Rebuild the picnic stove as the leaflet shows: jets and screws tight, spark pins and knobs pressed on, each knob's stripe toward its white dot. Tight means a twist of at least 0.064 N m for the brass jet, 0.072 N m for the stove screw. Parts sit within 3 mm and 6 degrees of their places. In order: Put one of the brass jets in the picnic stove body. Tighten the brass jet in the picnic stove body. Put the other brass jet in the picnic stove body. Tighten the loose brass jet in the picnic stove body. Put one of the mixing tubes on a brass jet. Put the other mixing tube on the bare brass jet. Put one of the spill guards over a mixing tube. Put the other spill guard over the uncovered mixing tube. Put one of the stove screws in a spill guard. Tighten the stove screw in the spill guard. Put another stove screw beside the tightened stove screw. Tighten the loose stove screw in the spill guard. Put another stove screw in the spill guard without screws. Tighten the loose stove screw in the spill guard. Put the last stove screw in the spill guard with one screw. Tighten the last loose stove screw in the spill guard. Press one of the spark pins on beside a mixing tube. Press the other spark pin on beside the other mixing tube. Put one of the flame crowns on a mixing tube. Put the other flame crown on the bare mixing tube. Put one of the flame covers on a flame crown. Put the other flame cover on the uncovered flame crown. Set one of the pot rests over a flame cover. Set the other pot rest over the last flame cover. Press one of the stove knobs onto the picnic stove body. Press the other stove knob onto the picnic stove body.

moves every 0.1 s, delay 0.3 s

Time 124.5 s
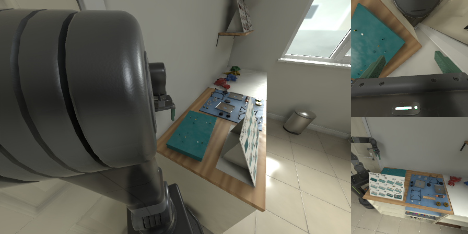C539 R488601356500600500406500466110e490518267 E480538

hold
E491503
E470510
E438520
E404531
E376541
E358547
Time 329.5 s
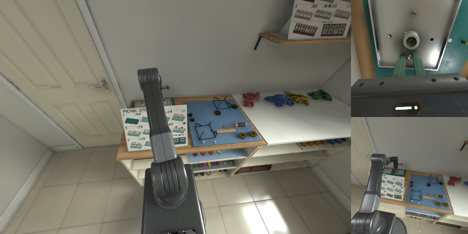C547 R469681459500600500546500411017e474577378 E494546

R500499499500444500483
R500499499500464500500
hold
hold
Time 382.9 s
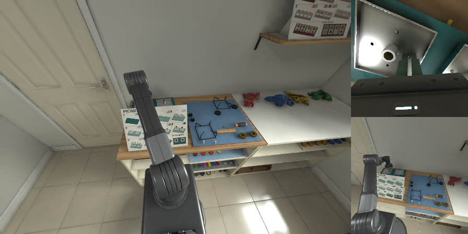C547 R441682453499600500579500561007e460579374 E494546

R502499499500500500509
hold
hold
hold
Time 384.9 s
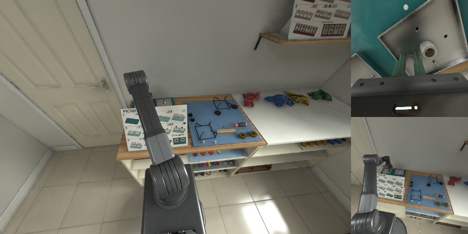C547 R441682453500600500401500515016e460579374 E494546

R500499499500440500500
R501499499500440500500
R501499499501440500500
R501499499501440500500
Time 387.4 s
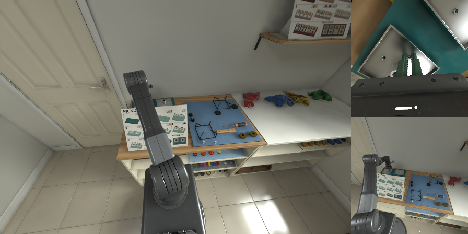C547 R441682453500600500579500439007e460579373 E494546

R502499499500560500500
R502499499500560500500
R502499499499561500500
R502499499499561500500
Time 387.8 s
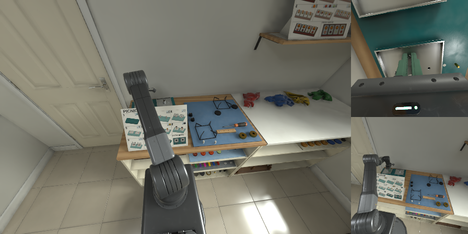C547 R441682453500600500502500400007e460579373 E494546

R502499499500561500500
R502499499500560500500
R502499499500560500500
R502499499500561500500
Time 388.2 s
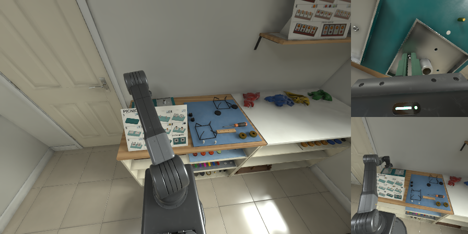C547 R441682453500600500424500435007e460579374 E494546

R502499499500561500500
R502499499500560500500
R502499499500560500500
R502499499500561500500
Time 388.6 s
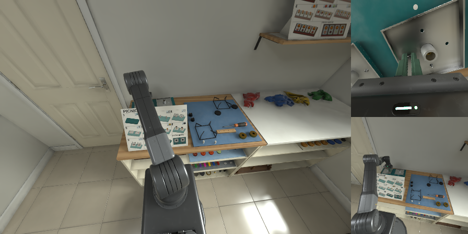C547 R441682453500600500402500518007e460579373 E494546

R502499499500561500500
R502499499500561500500
R502499499500560500500
R502499499500560500500
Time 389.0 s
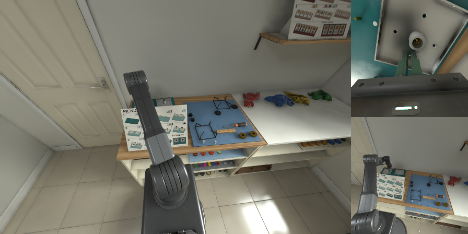C547 R441682453500600500451500587007e460579374 E494546

R502499499500561500500
R501499499500561500500
R502499499500547500500
R502499499500524500500
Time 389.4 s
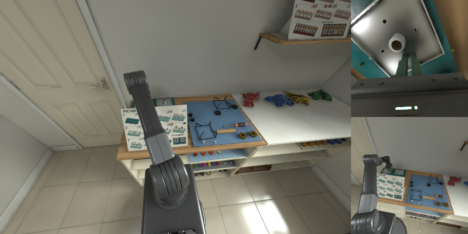C547 R441682453500600500537500593007e460579374 E494546

hold
hold
hold
R502499499500499499514
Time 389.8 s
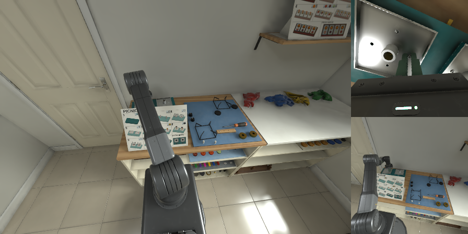C547 R441682453499600500580501560007e460579374 E494546

R502499499500499499510
hold
R502499499500500500500
hold
hold
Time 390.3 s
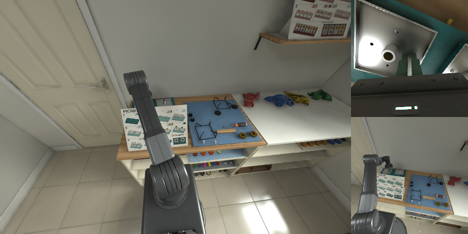C547 R441682453500600500580500561007e460579374 E494546

R500499499500486500500
R500499499500463500500
R500499499500447500500
R501499499500441500500
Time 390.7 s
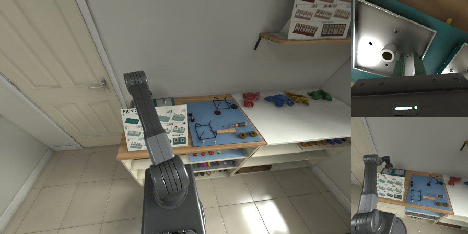C547 R441682453500600500578500562017e460579374 E494546

R501499499500440500500
R501499500500440500500
R501499500500440500500
R501499499500440501500
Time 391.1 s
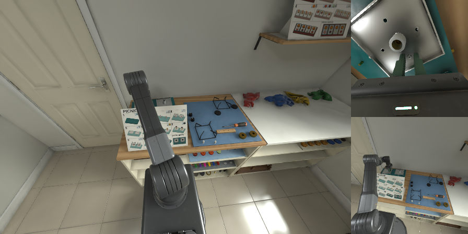C547 R441682453500600500513500599017e459579374 E494546

R501499499500440501500
R501499499500440500500
R500500499500440500500
R500499499500440500500
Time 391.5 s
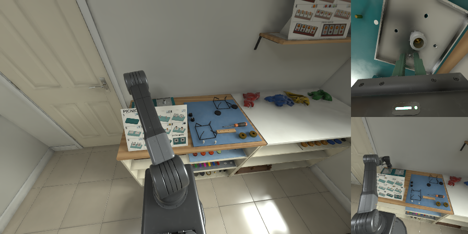C547 R441682453500600500431500573017e460579374 E494546

R501499499500440500500
R501499499500440500500
R501499499500440500500
R501499499500440500500
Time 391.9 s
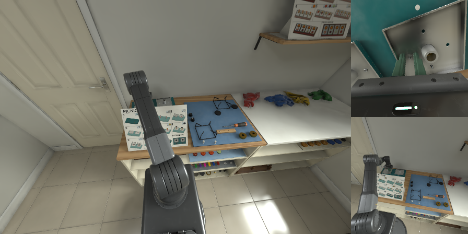C547 R441682453500600500400500493017e460579374 E494546

R501499499500440500500
R501499499500440500500
R500499499501440500500
R500499499501440500500
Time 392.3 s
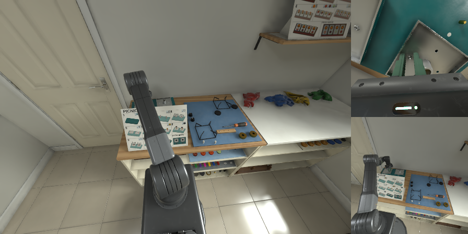C547 R441682453500600500442500418017e459579374 E494546

R501499499500440500500
R501499499500440500500
R501499499500440500500
R501499499500440500500
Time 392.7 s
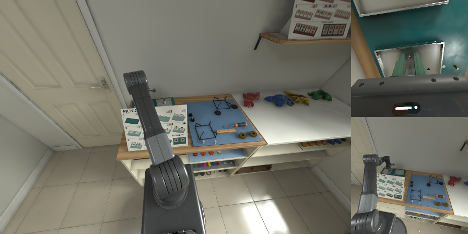C547 R441682453500600500527500404017e459579374 E494546

R501499499500440500500
R501499499500440500500
R501499499500453500483
R501499499500477500500
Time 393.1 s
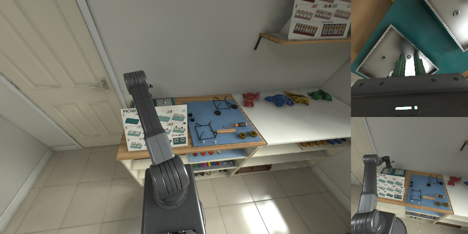C547 R441682453500600500592500460017e459579374 E494546

hold
hold
hold
hold
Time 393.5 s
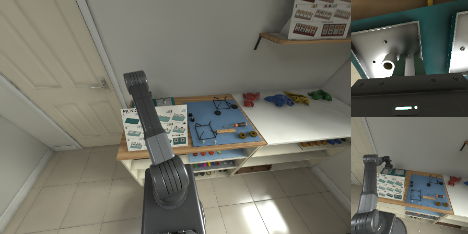C547 R441682453501600500599500513017e459579374 E494546

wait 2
R502499500500513500500
R502499500500537500500
R502499500500554500500
R502499500501560500500
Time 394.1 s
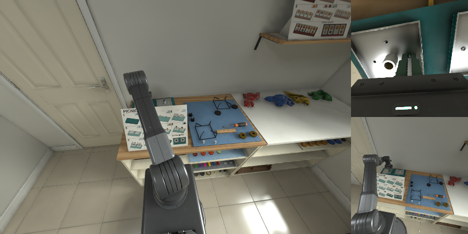C547 R441682453500600500599500513008e459579374 E494546

R502499500501561500500
R502499500500561500500
R502499499500560500500
R503499499500560500500
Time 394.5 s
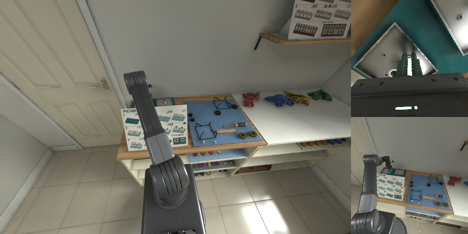C547 R441682453500600500585500448008e460579374 E494546

R503499499500561500500
R503499499499561500500
R503499499499561499500
R503499499499561499500
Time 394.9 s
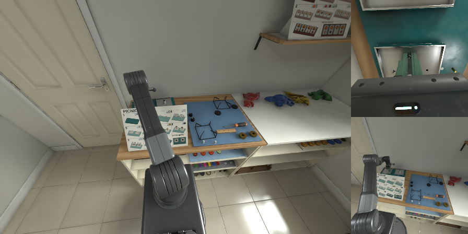C547 R441682453500600500514500401008e460579373 E494546

R503499499500561500500
R502499498500561500500
R502499498500561500500
R502499498499560500500
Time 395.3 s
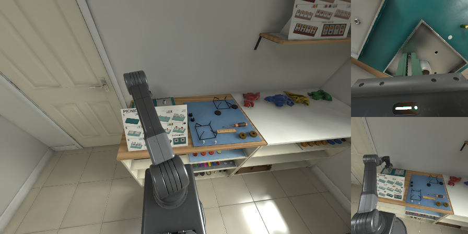C547 R441682453500600500432500427008e460579374 E494546

R502499498499560500500
R502499498500561500500
R502499498500561500500
R502499498500561500500
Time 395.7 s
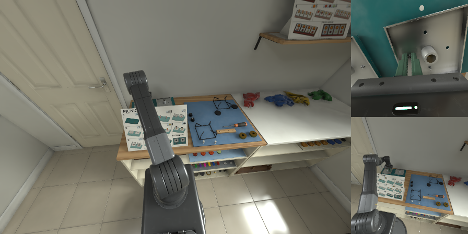C547 R441682453500600500400500506008e460579373 E494546

R502499499499561500500
R502499499500561500500
R501499499500561500500
R501499499500560500500
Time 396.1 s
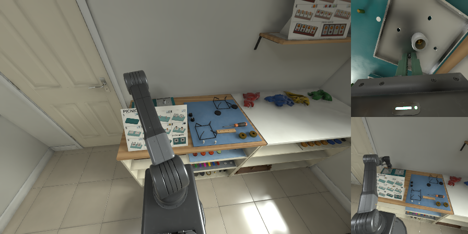C547 R441682453500600500441500581008e459579373 E494546

R501499499500560500500
R501499499501560500500
R500499500501547500500
R501499500500524500500
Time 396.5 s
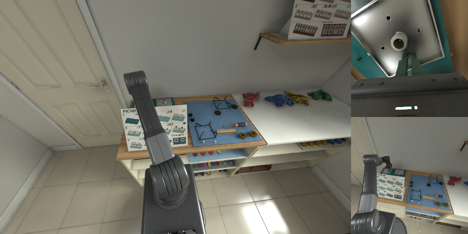C547 R441682453500600500526500597007e459579374 E494546

hold
hold
R501499500501500500514
R501499500501499500512
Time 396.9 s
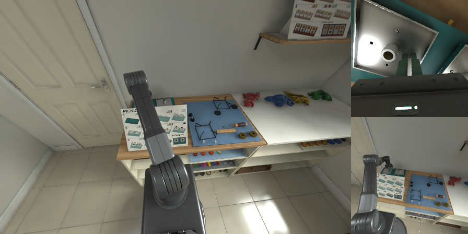C547 R441682453500600500579500561008e459579374 E494546

hold
hold
R501499500500500500500
hold
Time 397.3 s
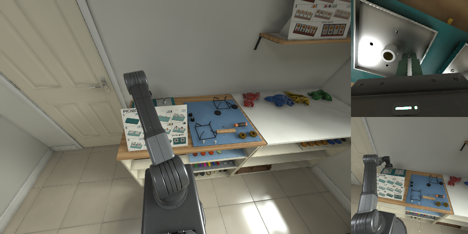C547 R441682453500600500580500560008e459579374 E494546

R501498499
R501489499
R502479498
R508468497500498500500
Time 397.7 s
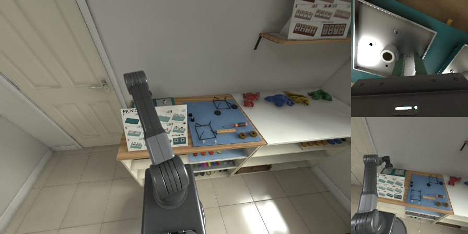C547 R441682453500600500579500561020e459579374 E494546

R518463495500495500500
R534471491500490500500
R548485487500487500500
R555495486500486500500
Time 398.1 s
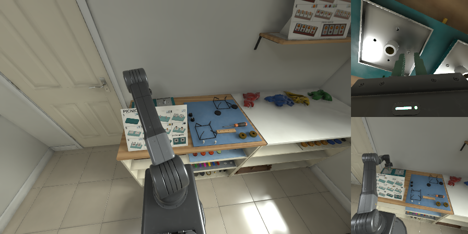C547 R441676453500600500579500561020e461574372 E494546

R556498485500485500500
R555499485500485500500
R555499485500485500500
R555499486500485500500
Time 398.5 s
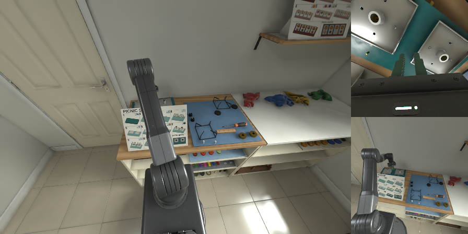C547 R460667449500600500567500574020e471562368 E494546

R555499486500485499500
R555500485499485499500
R555499485499485500500
R555499486500485500500
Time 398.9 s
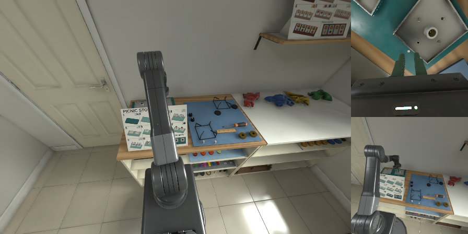C547 R480667444500600500551500586020e483555366 E494546

R554499486500485500500
R554499486500485499500
R555500485500485499500
R554499485500485500500
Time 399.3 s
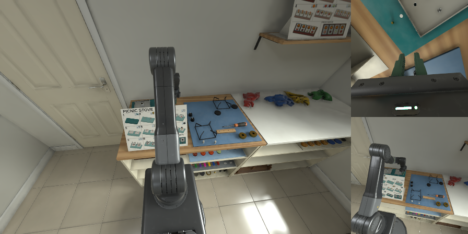C547 R507667437500600500528500596020e495551365 E494546

R554499485500485500500
R553500484500484499500
R553501481500484499500
R551502477500485500500
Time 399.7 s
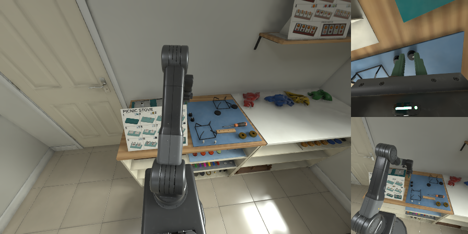C547 R530667432500600500506500600020e508549363 E494546

R550504474500485500500
R547506471500484499500
R544507467500484499500
R540508463500484499500
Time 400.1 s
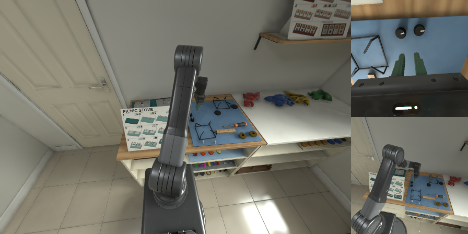C547 R553667424499600500483500598020e520549361 E494546

R537510460500484500500
R535512458500484500500
R533513457500485499500
R530515458500486499500
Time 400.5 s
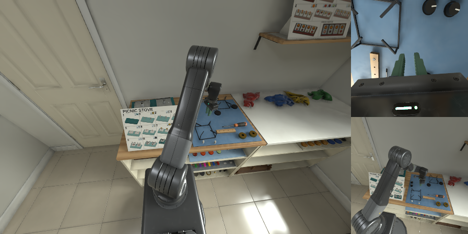C547 R572671411500600500460500592020e531549356 E494546

R526517463500488499500
R517518475499492500500
R508516487499496500500
R502509495
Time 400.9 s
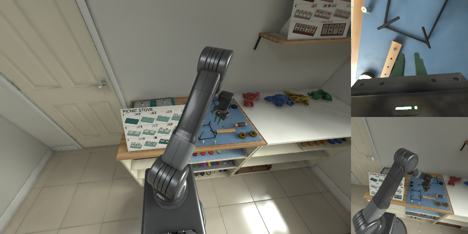C547 R586677393500600501440500580020e541548351 E494546

R500502498
hold
hold
hold
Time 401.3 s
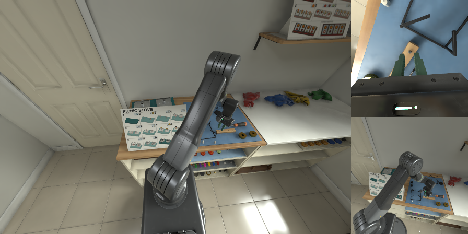C547 R591683386500600500434500575020e547552351 E494546

hold
R497499499
hold
R498499500
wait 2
R499502498501497500500
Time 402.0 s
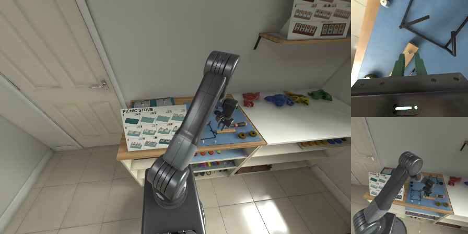C547 R591683386500600500434500575020e546551351 E494546

R499504498501493500500
R500507499500490499500
R500509500500489499500
R499511499501491500500
